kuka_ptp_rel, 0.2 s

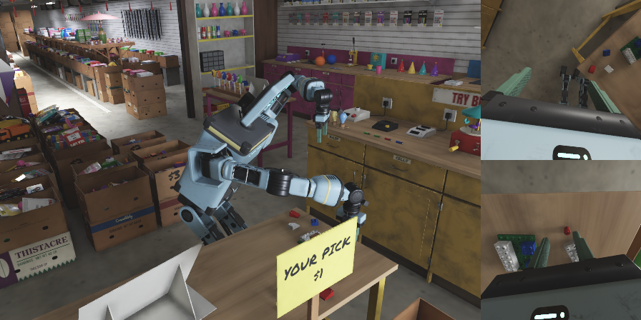R joints 120 14 -109 51 -77 75 -36, 659 -148 66, -1 1 -100, 95 -30 -1, 45. L joints 7 140 42 109 134 -82 45, 434 248 362, 1 0 -100, 0 -100 0, 110. Torso joints 363. Base. Camera 842 -1535 984, -41 83 -38, 90 43 -4

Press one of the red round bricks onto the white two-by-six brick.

R: PTP_REL {A1 -1.32, A2 -2.64, A3 0.26, A4 -5.84, A5 0.11, A6 0.63, A7 -3.98}
